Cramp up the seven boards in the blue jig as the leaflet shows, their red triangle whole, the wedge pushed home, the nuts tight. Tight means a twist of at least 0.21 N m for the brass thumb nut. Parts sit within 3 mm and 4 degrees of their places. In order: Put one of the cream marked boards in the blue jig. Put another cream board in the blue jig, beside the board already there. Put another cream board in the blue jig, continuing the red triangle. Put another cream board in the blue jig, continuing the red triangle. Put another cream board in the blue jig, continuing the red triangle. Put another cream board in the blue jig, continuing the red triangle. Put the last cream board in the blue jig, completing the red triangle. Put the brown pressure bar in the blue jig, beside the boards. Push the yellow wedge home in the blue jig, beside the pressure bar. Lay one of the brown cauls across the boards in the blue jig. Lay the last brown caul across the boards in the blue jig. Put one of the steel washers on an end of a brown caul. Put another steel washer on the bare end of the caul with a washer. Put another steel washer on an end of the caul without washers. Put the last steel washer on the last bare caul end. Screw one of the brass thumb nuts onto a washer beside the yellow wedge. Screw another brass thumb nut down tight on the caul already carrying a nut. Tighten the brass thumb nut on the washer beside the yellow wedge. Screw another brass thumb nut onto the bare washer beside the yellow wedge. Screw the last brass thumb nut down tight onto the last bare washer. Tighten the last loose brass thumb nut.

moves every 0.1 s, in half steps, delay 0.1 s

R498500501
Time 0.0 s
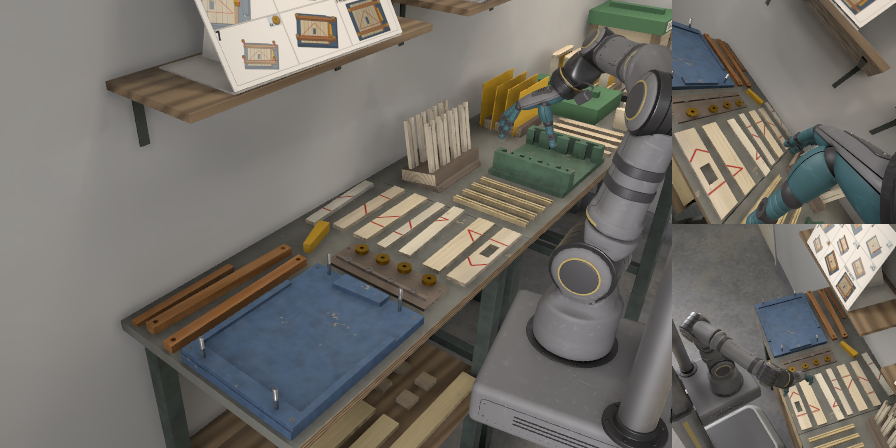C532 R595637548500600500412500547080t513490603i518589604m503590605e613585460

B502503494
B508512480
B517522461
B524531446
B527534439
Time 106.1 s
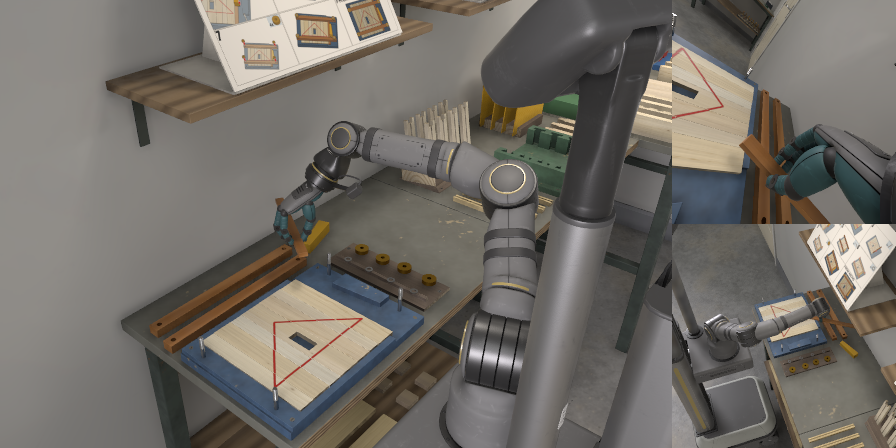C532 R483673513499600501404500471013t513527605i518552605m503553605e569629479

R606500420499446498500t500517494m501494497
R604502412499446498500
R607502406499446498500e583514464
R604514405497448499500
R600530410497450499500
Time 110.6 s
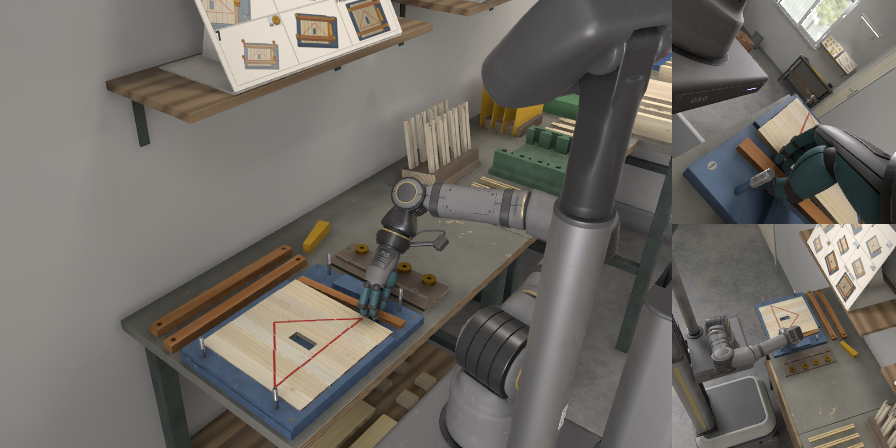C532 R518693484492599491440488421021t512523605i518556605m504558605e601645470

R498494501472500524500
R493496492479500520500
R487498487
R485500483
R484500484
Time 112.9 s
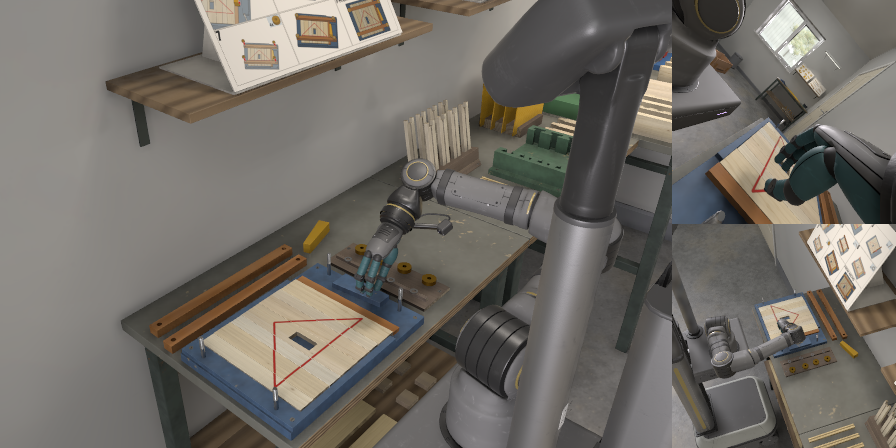C532 R516678481479595476443468425021t513522604i518556605m504556605e602646470

hold
hold
Rt500499500i499502500
Rt500492502i499510502m500494497
Rt500481502i497521502m500485482
Rt500473500i496527499m501481466
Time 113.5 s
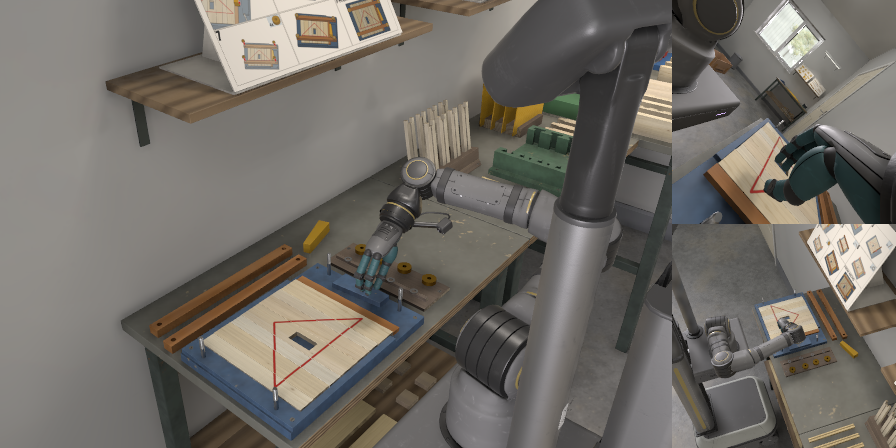C532 R515677481479595476443468425024t513520605i518560606m504555604e602646470

Rt500475497i496521496m502489466
Rm501497478
Rm500500491
Rm500500496
hold
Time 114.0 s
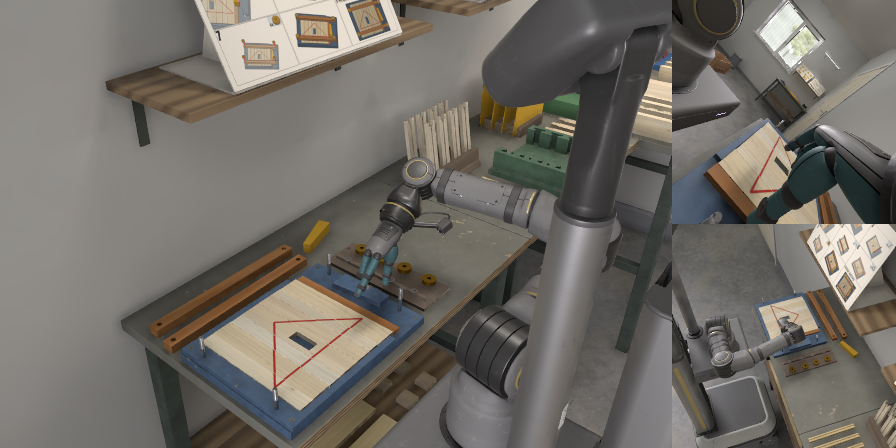C532 R515677481479595476443468425059t512490603i513586605m505537563e602646470

R485500507501506497500t500505501i499494500
R459502517502514496500t500511501i499489500
R427506534504526495500t500514501i500490500
R399508546506536494500t500513500
R385508557507544491500t500512500i500493499
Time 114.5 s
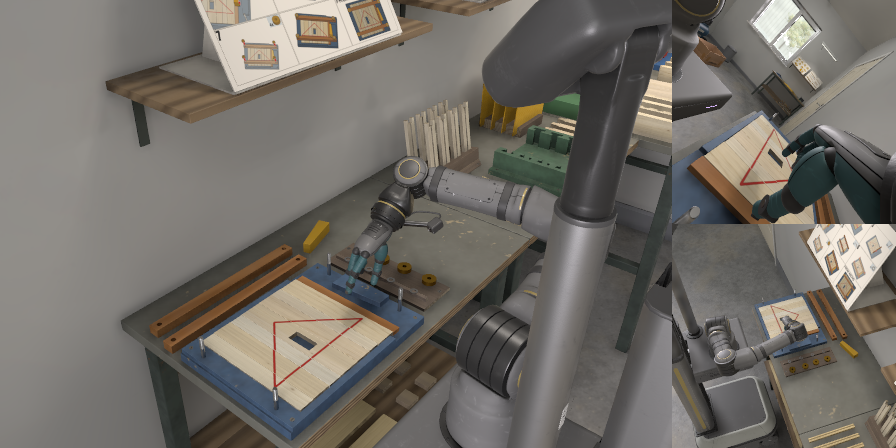C532 R509678484479595478436470429041t513502605i512574606m505537562e599645471

R382508564508548490500t500512500i500490500
R387508568508550490500t500511500i500489500
R394508573508552490500t500504500i500497500
R406508580507552489500t500498500i500498500e428468520
R415508588507552489500t500502500i500498500e429474517
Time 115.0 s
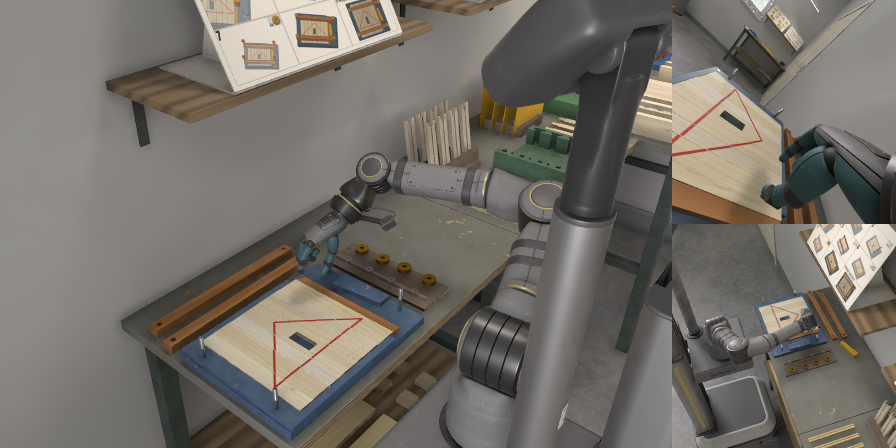C532 R487680497481598489415478452022t513515605i513564606m505537562e585638478

R429508596505552490500t501505499i501493499
R446508605505552490500t500502500i500498500
R466510611504552488500t500501500
R488508617504552488500
R511508619502552487500
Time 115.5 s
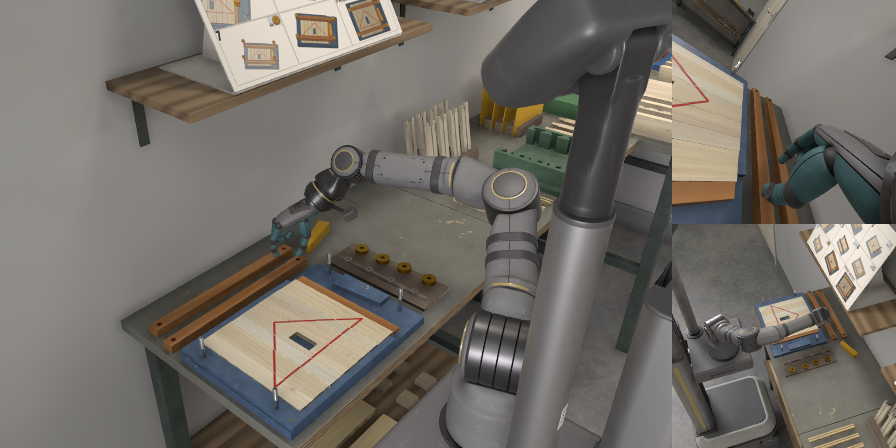C532 R475682517487599497402487484019t513517604i513561606m505537562e571634481

R531508621502552487500
R544508620500550488500
R550508619500550488500
R551510612500546488500
R546512601498540489500
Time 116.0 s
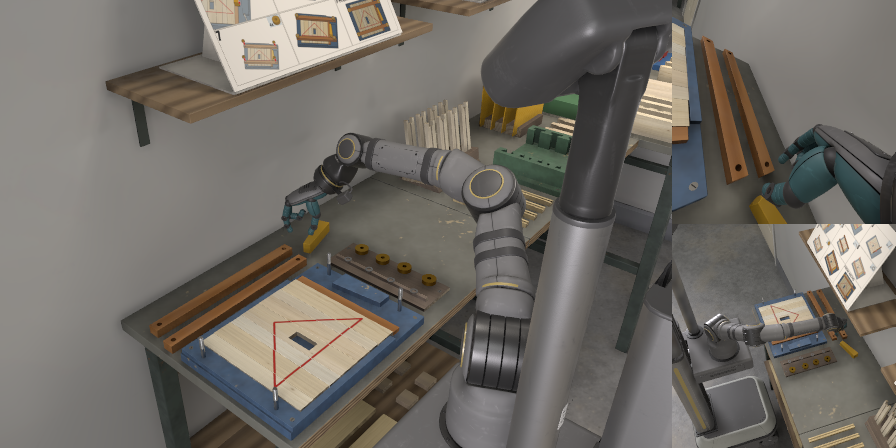C532 R481684541495600500402495518019t513517604i513561606m505537562e564633482

R538516582499530491500
R528518558499522494500
R517518536501514497500
R509512518
R502508508
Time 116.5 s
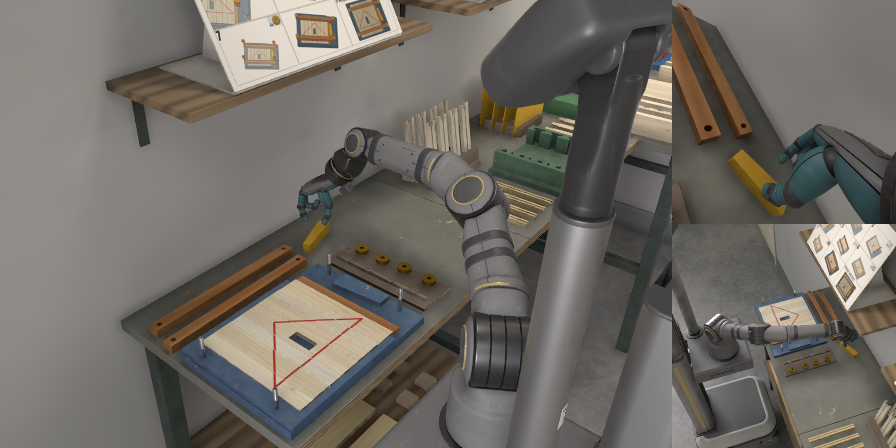C532 R488687554500600500407500536019t513517604i513561606m505537562e558637484

hold
hold
hold
hold
R503518501
R504538500
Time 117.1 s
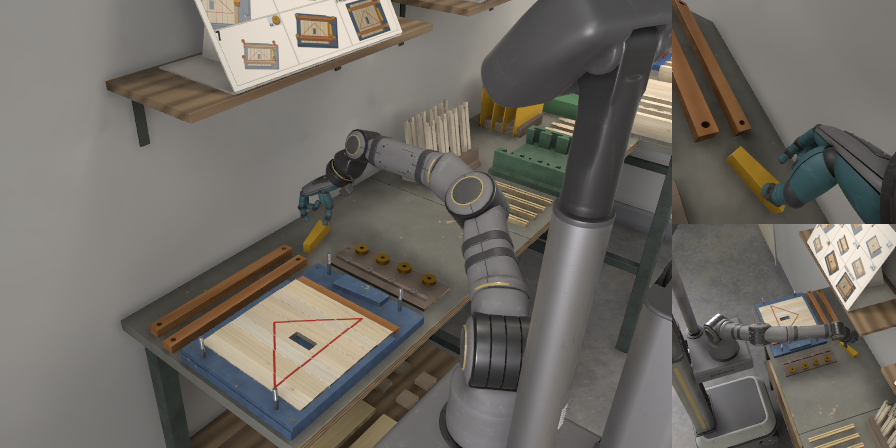C532 R488688555500600500407500536019t513517604i513561606m505537562e558637484

R506548499499498498500
R504542500
R502526499
R500514500500500500500
hold
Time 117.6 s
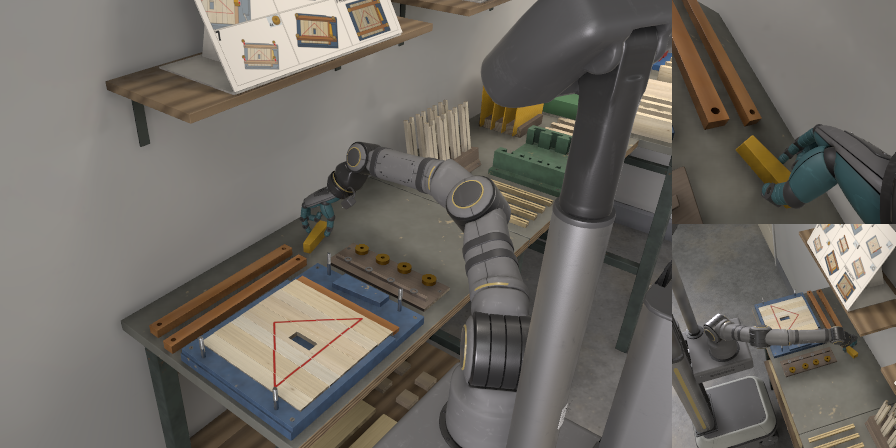C532 R489695555500600500407500536019t513517604i513561606m505537562e559640485

hold
hold
Rt500503500i500496500
Rt500505500i500494500
Ri500494500
Rt500504500i500494500
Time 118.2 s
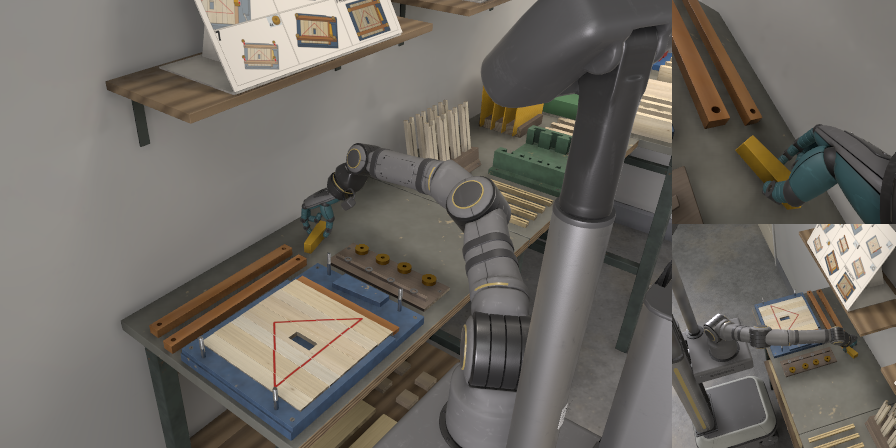C532 R489696555500600500407500536014t513520604i513557606m505537562e559640485

Rt500504500i501494500
Rt499500500i500497499
Rt500505499i501494498
Rt500510497i501490496m500500497
R500496500t501513496i502488496
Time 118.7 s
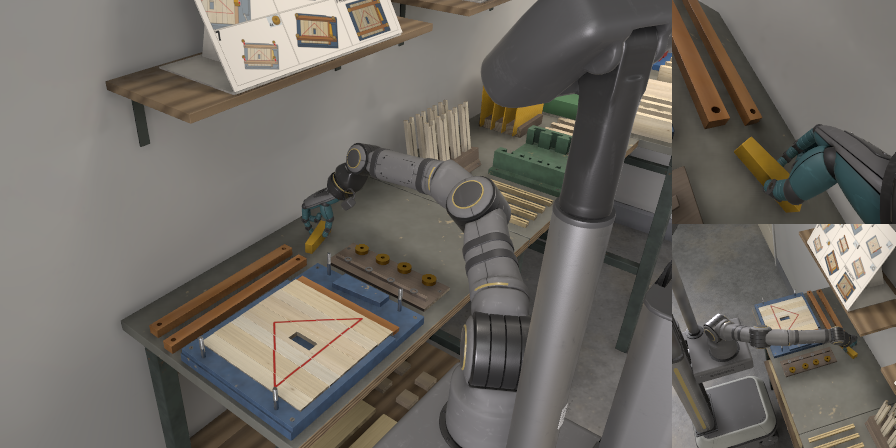C532 R489696555500600500407500536011t513522605i513553605m505537562e559640485

R498474497500506500500e507488496
R494448490500512500500t501513497m500500497
R484432470500526500500
R473434446500536500500m500500497
R463450427500546500500
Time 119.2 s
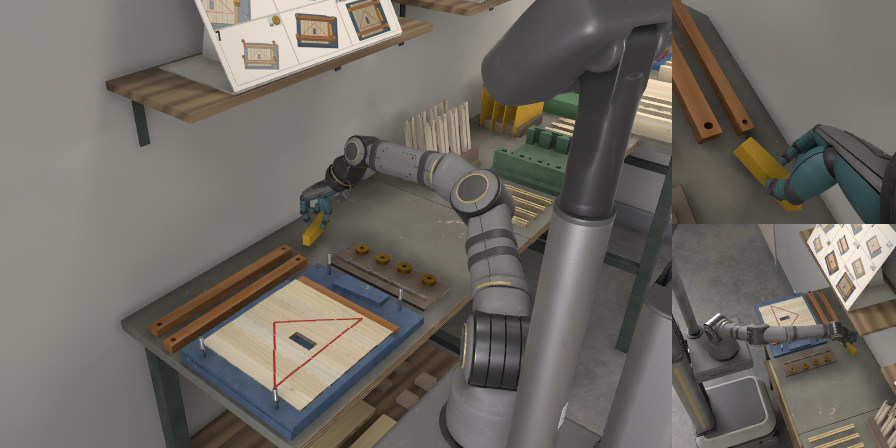C532 R487688553500600500410500543009t513523604i513552605m505537557e560636484

R460470417500550500500m500500498
R459486415500552500500
R459494415500552500500t502512497m500500498
R460496417500552500500
R462496420498552501500
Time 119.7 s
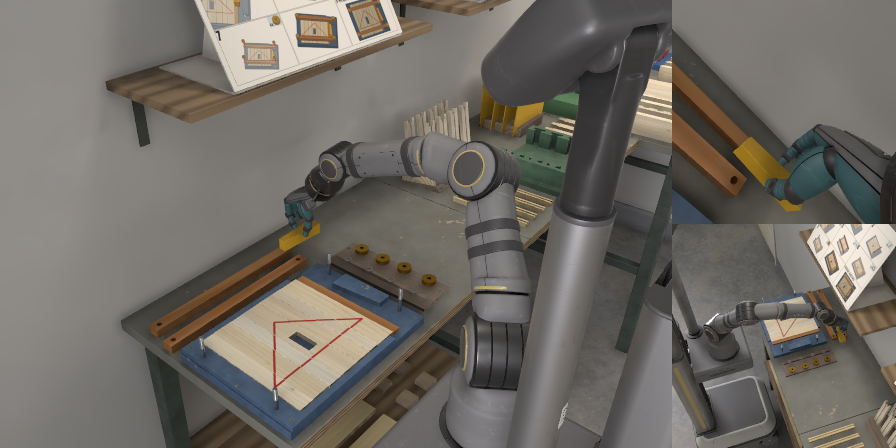C532 R479683536500600500429500571009t513523604i513552605m505537554e556616470

R466498420498552501500
R472498421498552501500m500501499
R481498418500552500500
R493496418500552500500
R507496419502552499500
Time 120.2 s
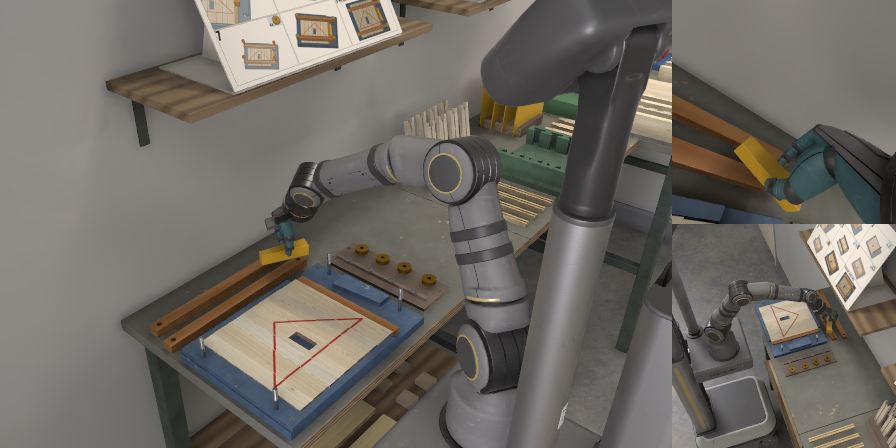C532 R474683520500600499458501591010t513523604i513552605m506538553e544606454

R519498423500552500500
R535498430500552500500
R548500436500552500500
R559500443499552498500
R568500450499552498500
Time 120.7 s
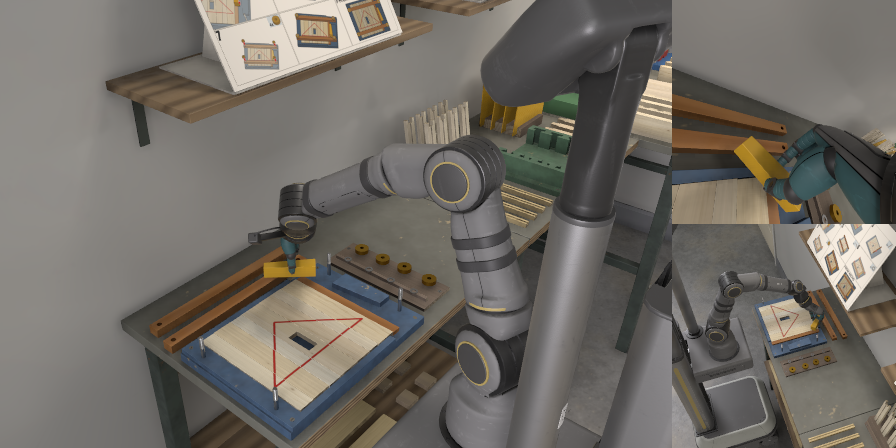C532 R480683504500600500496500600010t513523604i513552605m506538553e543600441

R576500459499554498500
R581500463499552498500
R585500467499552498500
R587500466499552498500
R590500467498552501500
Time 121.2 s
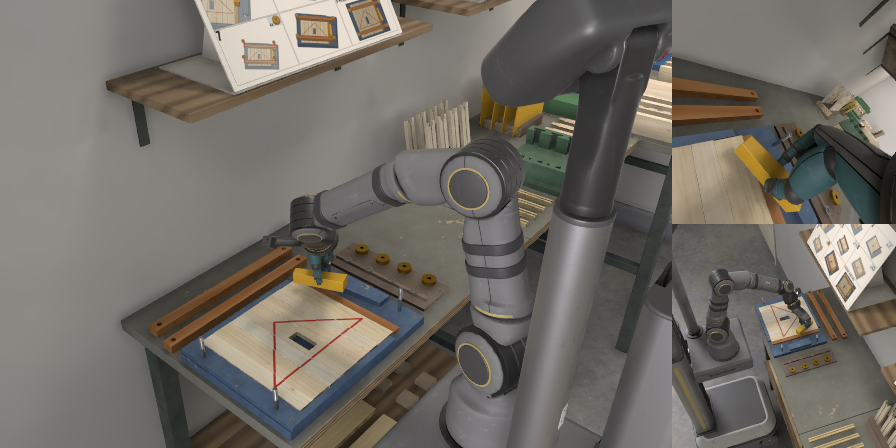C532 R494683497500600500528500596010t513523604i513552605m506538553e547598435

R588502468497548499500
R582506470497544499500
R571508474499536498500
R553512480499528498500
R535514488499520498500
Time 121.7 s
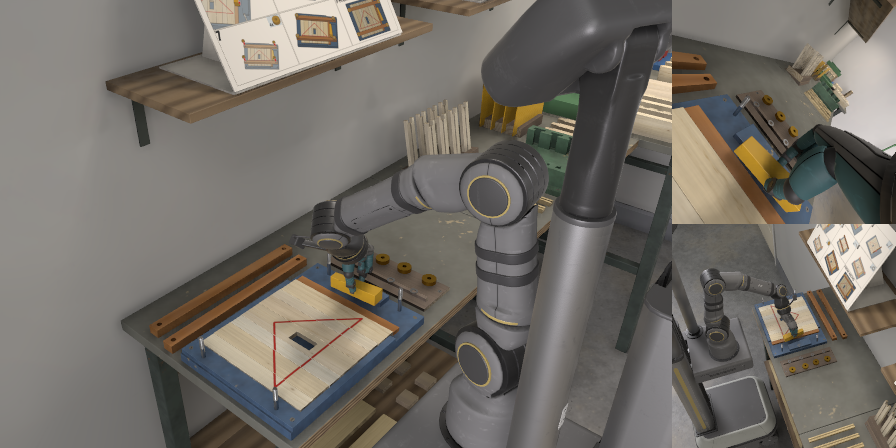C532 R511684491500600500556500583010t513523604i513552605m506538553e552597428

R520514495
hold
hold
hold
R500500500500500500500
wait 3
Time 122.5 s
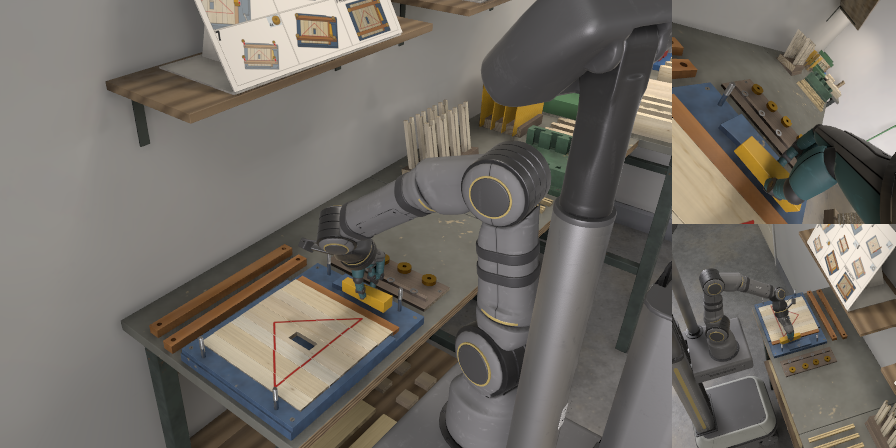C532 R514686490500600500561500579010t513523604i513552605m506538553e552597427

R502508503497500502500
R503516505493498504500
R503524505491498505500
R502526503
R498522504
R492516507
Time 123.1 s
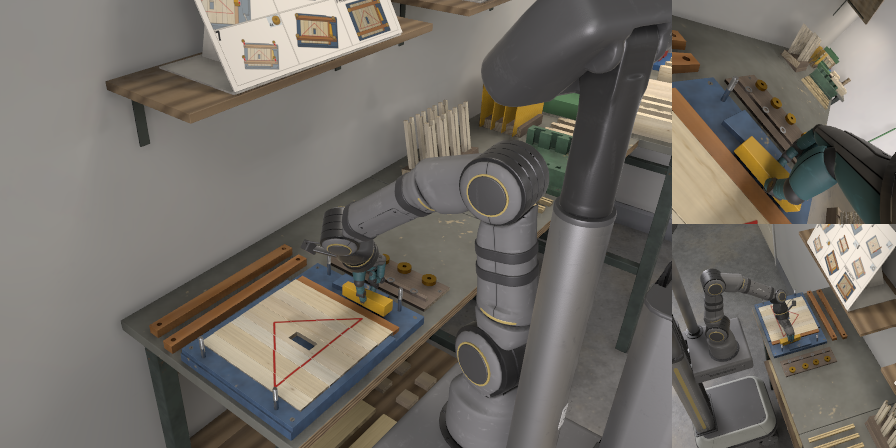C532 R515689490498600496561504579010t513523604i513552605m506538553e552597428

R485508514
R476504519
R472500524
R471500522
R476500519
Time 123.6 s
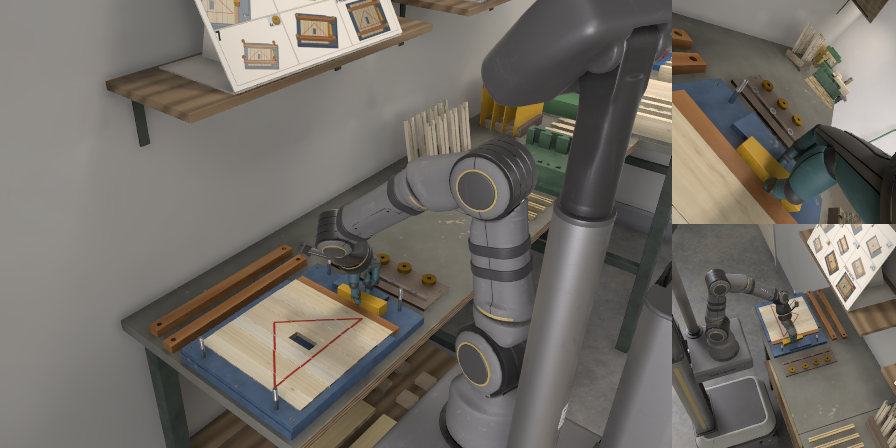C532 R512691493498600496561505579010t513523604i513552605m506538553e549597433

R483500515
R488500512
hold
R496500505t501513496i501489497
hold
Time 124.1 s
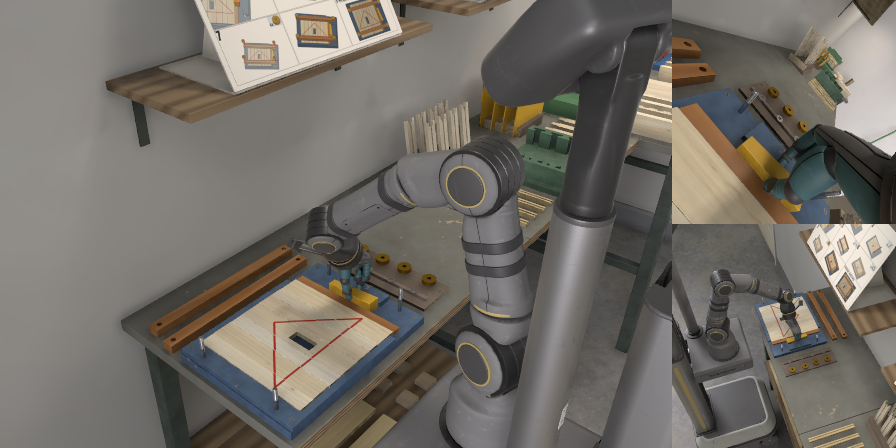C532 R508691495498600496561505579010t513523604i513552605m506538553e547598436

hold
hold
Rt501506499i501494499
Rt500499500i500499500
Ri500501500
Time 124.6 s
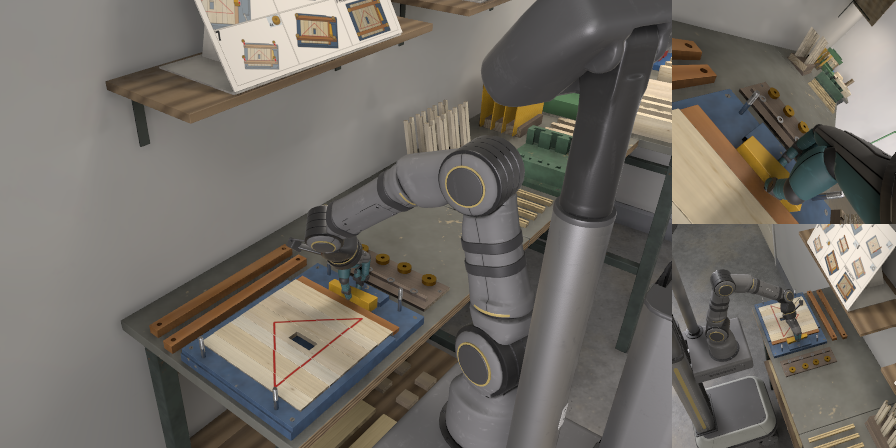C532 R508691496498600496561504579010t513523604i513553606m506538553e546598436

R500496500t500499500i500502500
R500472500t500499500i500503500
R498446501t500498500i500503500
R499424503t500495500i500506500m500498503
R501422502t500497500m500500505
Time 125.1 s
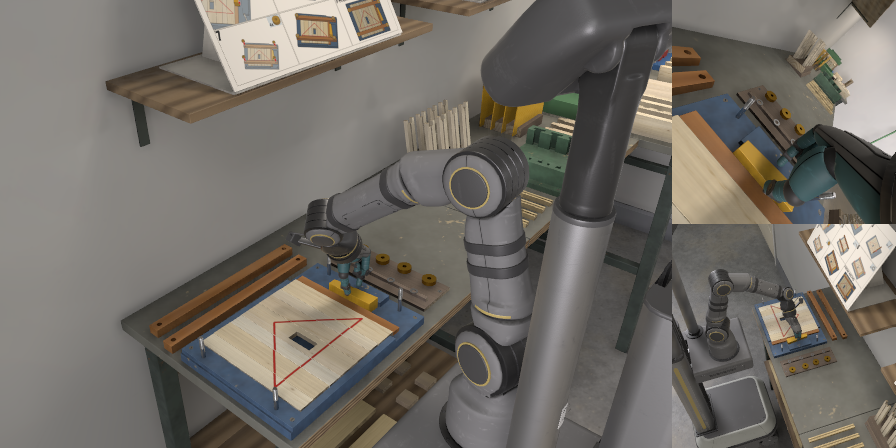C532 R508686496498600496561504579015t513520604i513557606m506538553e548598434

R501442502m500500505
R500468500499500498500m500500505
Rm500499504
Rm500499503
Rm500500502
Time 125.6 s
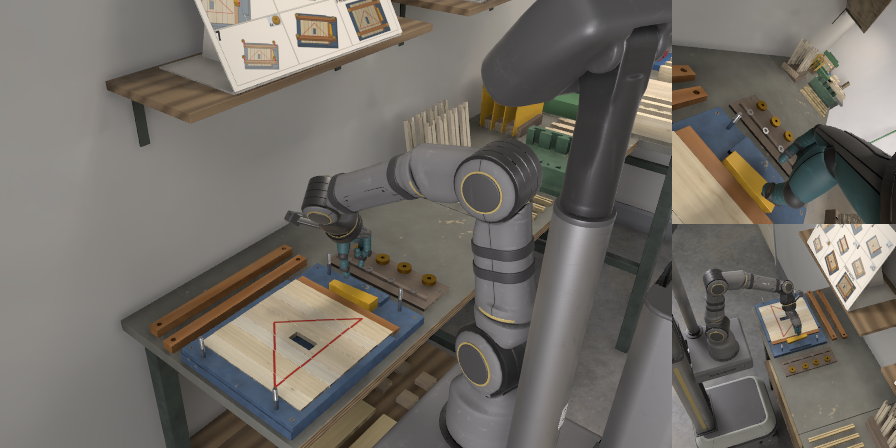C532 R508678495498600496561504579019t513517604i513562606m506536562e550597430

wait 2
Re503506498
Re504512495
R501498502e505520492
Re505524490
Re507530489
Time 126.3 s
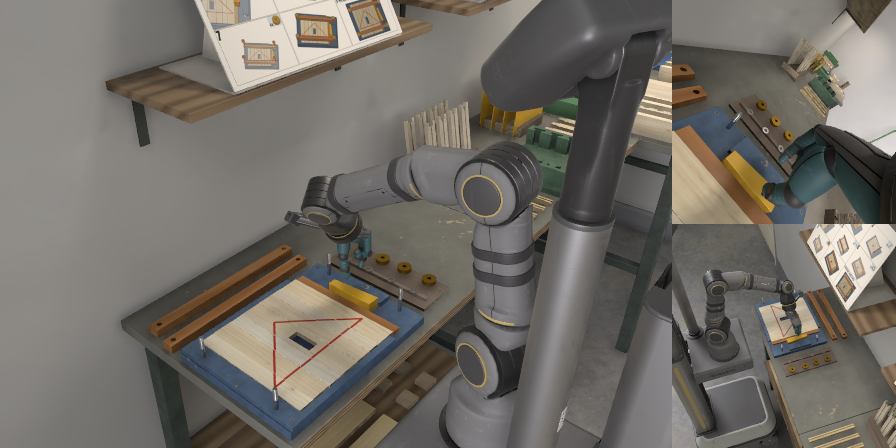C532 R508678495498600496561504579019t513517604i513562606m506537562e551598430

Re506536487
Re508542486
Re508548486
Re508552486
Re508554486
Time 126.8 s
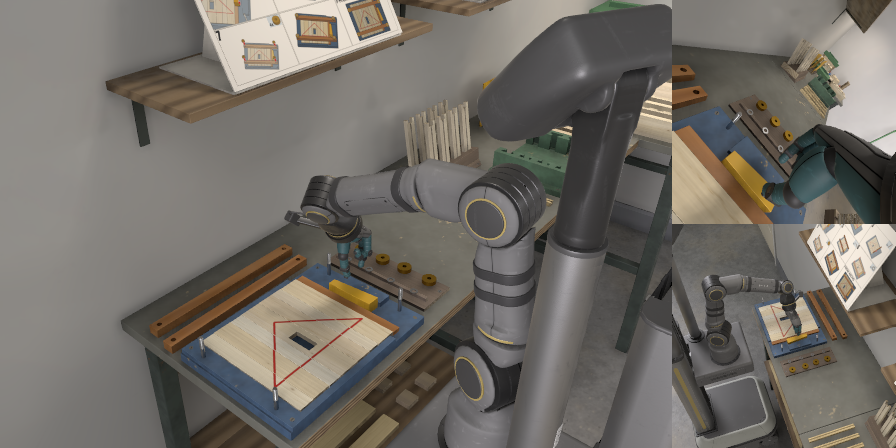C532 R508677496498600496561504579019t513517604i513562606m506537562e552606427

Re506556487
Re505556490
Re504556491
Re505556492
Re503556493
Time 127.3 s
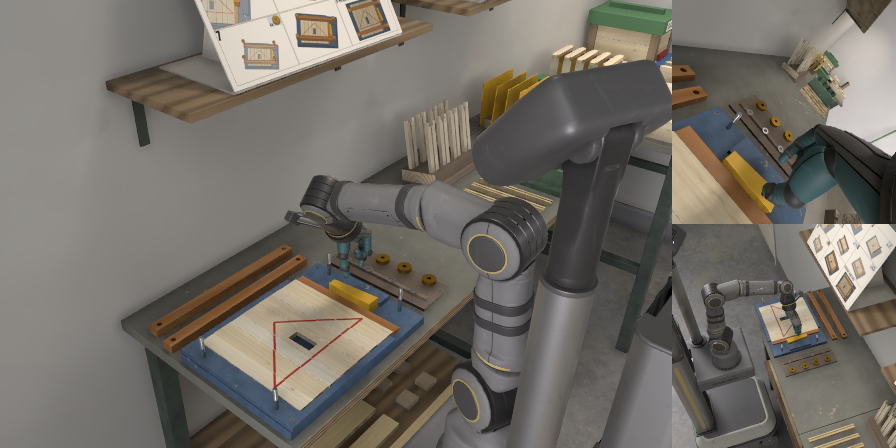C532 R508677495498600496561504579019t513517604i513562606m506537562e554619424

Re502556496
Re501556497
Re502552499
Re500546500
Re500538500
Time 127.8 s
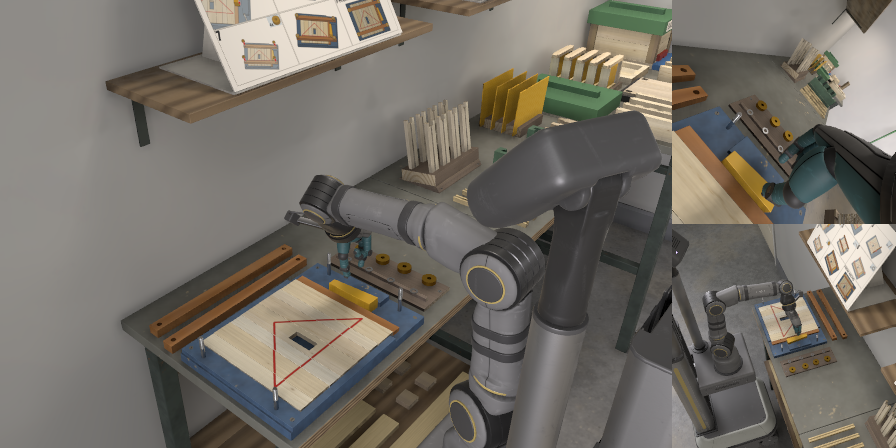C532 R508677495498600496561504579019t513517604i513562606m506537562e554628424

R498502501e498532501
Re498524501
hold
hold
R501502502
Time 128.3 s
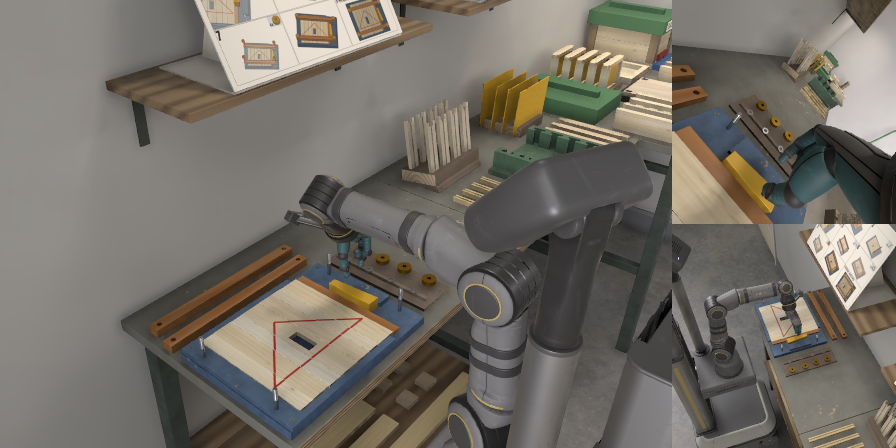C532 R508677495498600496561504579019t513517604i513562606m506537562e554634424

hold
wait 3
Rt500498500i500503500m500500502
Rt500491502i501511501m499501514
Rt500481501i503520500m498516533
Rt500477499i504522499m498544539
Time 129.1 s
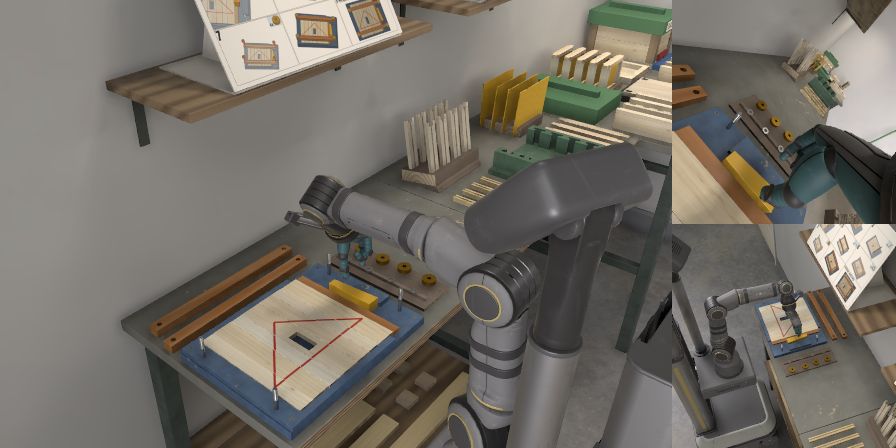C532 R508678496498600496561504579029t513512606i513569607m505536572e554634424

Rt500481497i504516497m499546527
Rm500531510
Rm500517500
hold
hold
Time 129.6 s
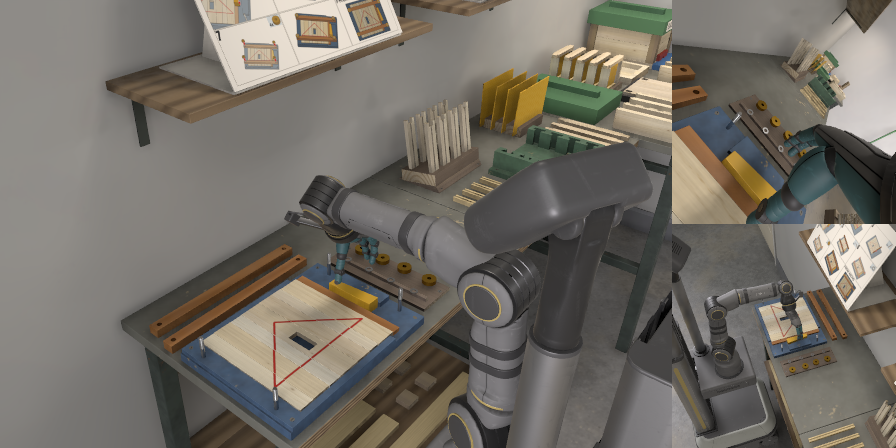C532 R508678496498600496561504579080t513490603i518589604m503588606e554634424

hold
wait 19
R522498489
R547494474502500499500
R579494457504502500500
R601496447506502499500
